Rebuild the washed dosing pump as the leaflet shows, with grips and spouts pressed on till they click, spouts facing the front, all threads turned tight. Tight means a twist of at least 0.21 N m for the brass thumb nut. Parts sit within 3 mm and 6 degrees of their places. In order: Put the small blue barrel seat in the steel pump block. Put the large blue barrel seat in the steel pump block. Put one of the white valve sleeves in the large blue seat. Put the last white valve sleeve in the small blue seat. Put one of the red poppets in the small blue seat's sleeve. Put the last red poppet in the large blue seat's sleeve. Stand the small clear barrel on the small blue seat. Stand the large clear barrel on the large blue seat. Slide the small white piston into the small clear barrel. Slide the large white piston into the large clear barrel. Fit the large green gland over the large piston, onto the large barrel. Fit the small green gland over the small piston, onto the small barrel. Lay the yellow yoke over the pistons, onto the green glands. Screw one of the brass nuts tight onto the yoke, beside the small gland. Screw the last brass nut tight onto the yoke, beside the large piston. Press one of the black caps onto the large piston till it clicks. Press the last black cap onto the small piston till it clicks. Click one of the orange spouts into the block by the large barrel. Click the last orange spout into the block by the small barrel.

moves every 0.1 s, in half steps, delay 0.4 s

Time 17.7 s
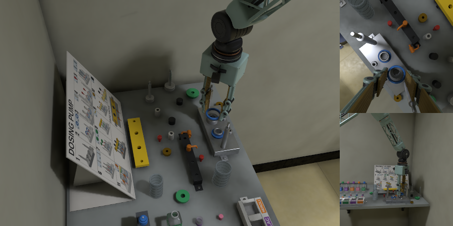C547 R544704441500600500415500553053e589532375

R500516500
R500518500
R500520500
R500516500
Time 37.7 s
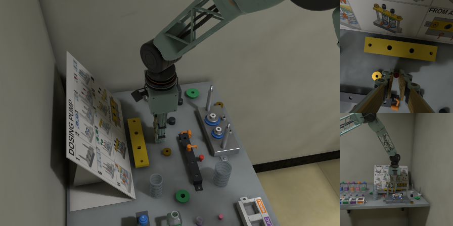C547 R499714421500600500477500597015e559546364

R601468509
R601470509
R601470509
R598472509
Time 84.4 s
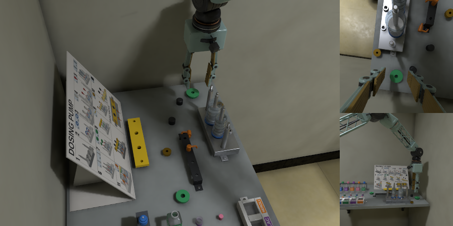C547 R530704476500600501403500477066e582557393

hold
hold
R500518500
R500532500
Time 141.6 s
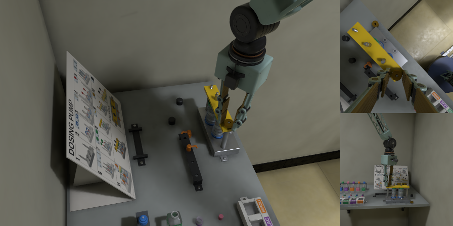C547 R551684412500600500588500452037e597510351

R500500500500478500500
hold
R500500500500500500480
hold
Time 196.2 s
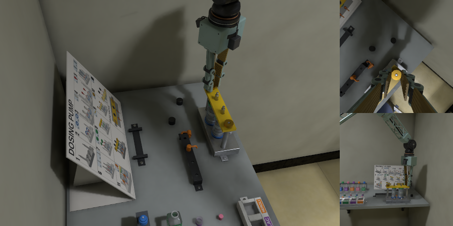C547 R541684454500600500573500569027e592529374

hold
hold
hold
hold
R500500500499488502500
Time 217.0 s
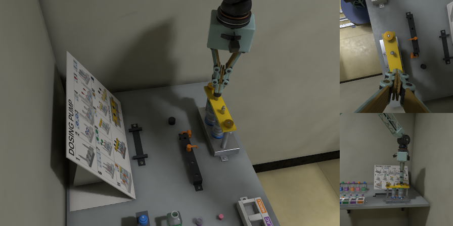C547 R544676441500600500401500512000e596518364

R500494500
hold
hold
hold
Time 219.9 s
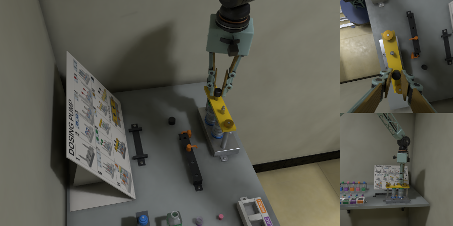C547 R544679441500600500401500512024e596519365

R500466500
R500478500
R500490500
hold
R500496500
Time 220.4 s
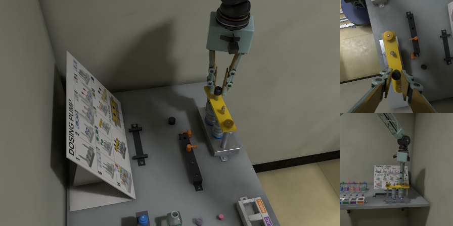C547 R544674441500600500401500512024e597517363

hold
R500500500
R500516500
R500534500
R500544500
R500538500
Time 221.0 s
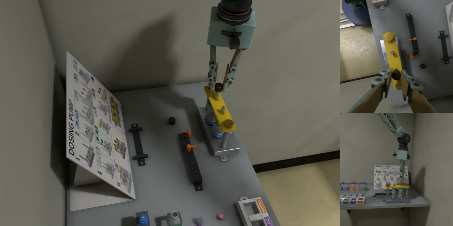C547 R544673441500600500401500512024e597517363

R500522500
hold
hold
R500506500
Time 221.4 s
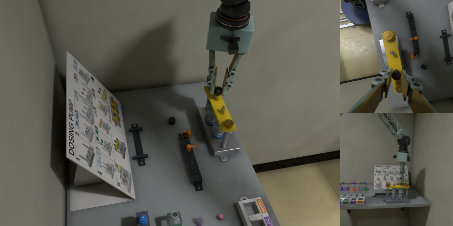C547 R544678441500600500401500512024e596519365

R500504500500500500510
R500502500500500500508
hold
hold
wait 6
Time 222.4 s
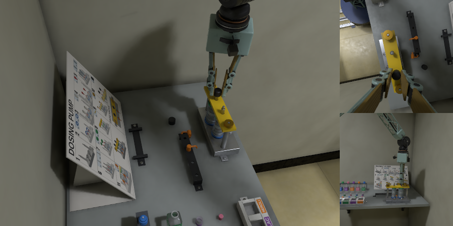C547 R544679441500600500401500512025e596519365

R500476500
R496452499500498500503
R470444501500484500500
R439464504500468500505
R423510506498460499500
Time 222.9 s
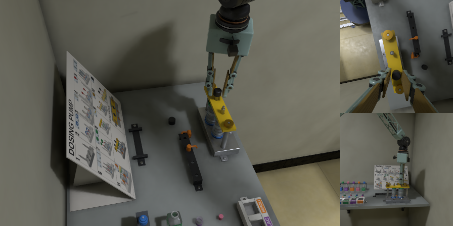C547 R544678441500600500401500512033e596519364

R423552506498458499500
R432584507500462500500
R440594502501466503500
R446596501502470504500
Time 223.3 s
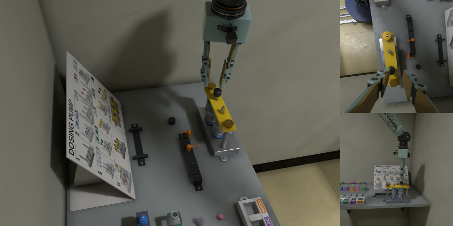C547 R536669441500600500400500496039e592520363

R446598504502470504500
R447596503502470504500
R452592503502474504500
R463570501503480502500
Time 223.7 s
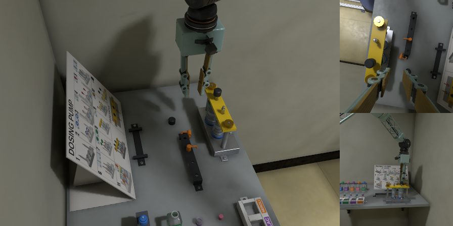C547 R522687442501600499405501468039e579534370

R473548501503486502500
R486524500502492504500
R497508501
hold
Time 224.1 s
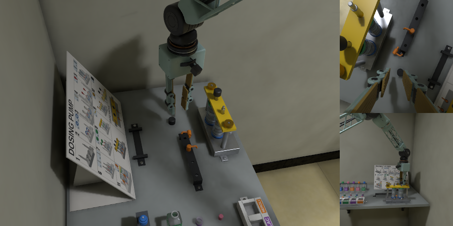C547 R511707443501600499414500450039e569548375

hold
R500522500
R500540500
R499542502
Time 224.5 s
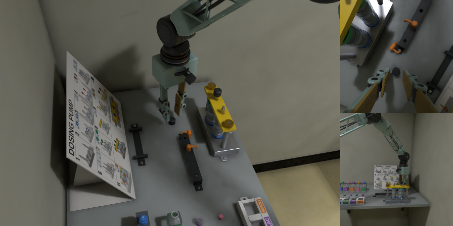C547 R508711443500600500416500445039e567549376

R500528500
R500514500500500500500
hold
hold
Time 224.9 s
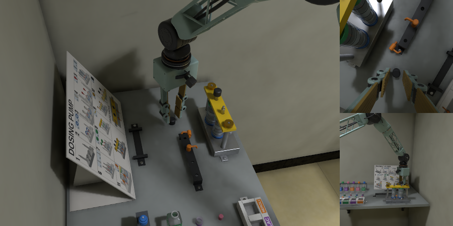C547 R508717443500600500416500445039e566553378

R500498500500500500477
hold
hold
hold
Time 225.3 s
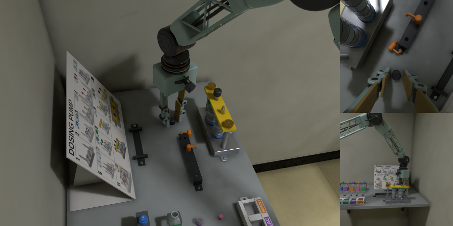C547 R508719443500600500416500445039e565554378

hold
hold
hold
hold
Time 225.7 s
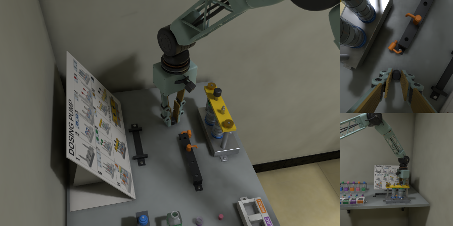C547 R508719443500600500416500445025e565554378

R506480499500498500500
R513458495500494500500
R529434486500484500500
R544424479500476500500
R553416476498470499500
R554412474497468498500
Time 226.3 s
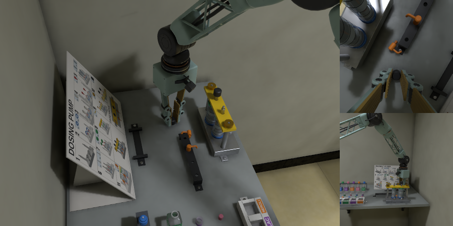C547 R510715443500600500418500443024e567551377

R554414474496470495500
R556414475498470496500
R561420474498466496500
R568428469498460496500
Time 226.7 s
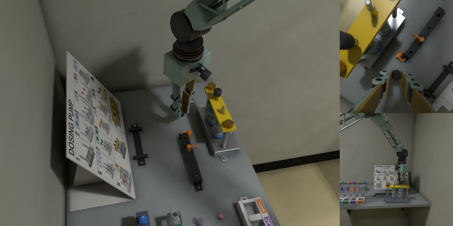C547 R519699438498600501430500429024e578534369

R575442465496458495500
R578456464496458495500
R564480471497464498500
R544498479497474498500
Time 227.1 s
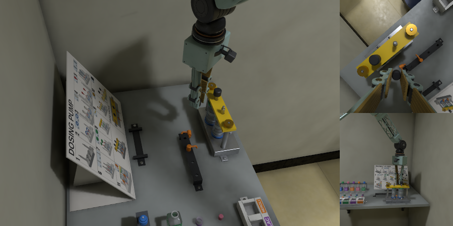C547 R532681433498600501450500414024e590518359

R521506490
R507502497498496496500
hold
R500502500499500497500
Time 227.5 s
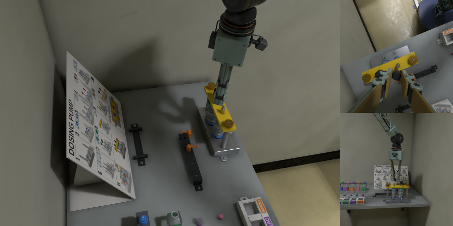C547 R546673426498600501476501403024e600510354

R500502500
hold
hold
R500508500
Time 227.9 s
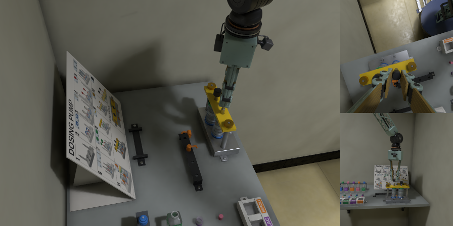C547 R548674425500600500480500402024e599510354

R500516500
R500518500
R500514500
R500512500
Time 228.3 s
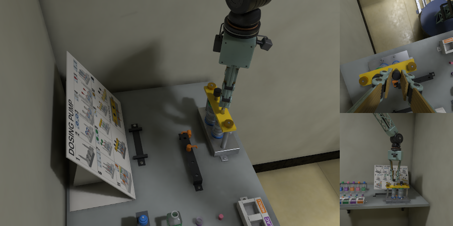C547 R548675425500600500480500402024e599511354

R500514500
hold
hold
hold
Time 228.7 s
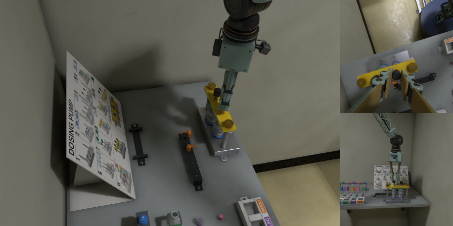C547 R548678425500600500480500402024e598512356

R500502500500500500510
R500502500500500500509
hold
hold
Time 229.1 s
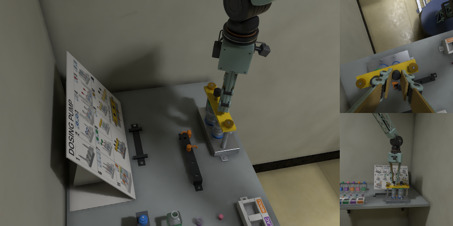C547 R548679425500600500480500402024e597513356

R500494500
R500480500
R500472500
R500474500
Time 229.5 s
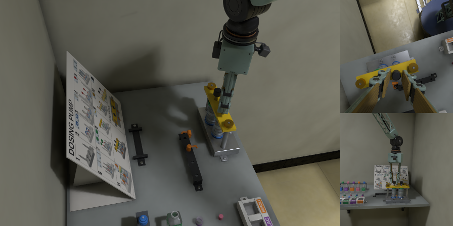C547 R548679425500600500480500402033e597513356

R500484500
hold
R500498500
R499500502500500500467
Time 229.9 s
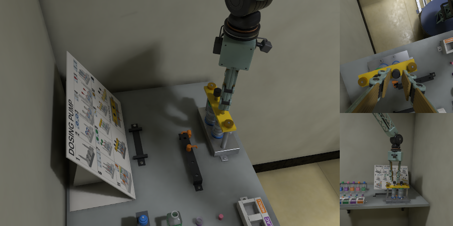C547 R548674425500600500480500402034e599511354

hold
hold
hold
hold
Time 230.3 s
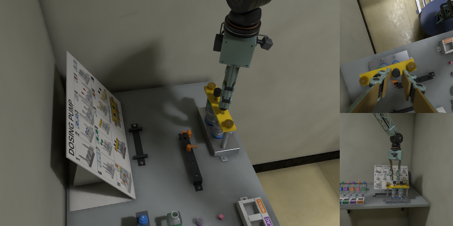C547 R548673425500600500480500402034e599510354

hold
R500502500
R500510500
R500518500
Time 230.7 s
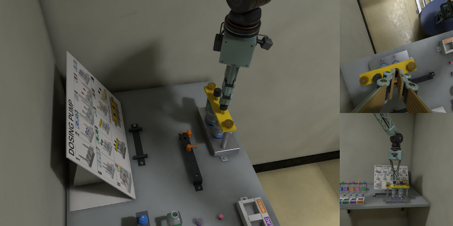C547 R548673425500600500480500402000e599510354

R500520500
R500520500
R500526500
R500532500
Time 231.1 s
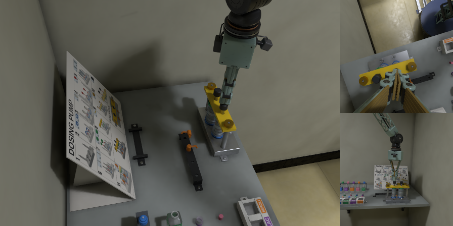C547 R548675425500600500480500402000e599511355

R500534500
hold
hold
R501524498
R501512498
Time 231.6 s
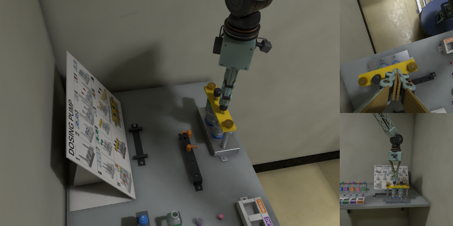C547 R548676425500600500480500402000e598511355

R501504498
R500496500500500500527
hold
R500496500
hold
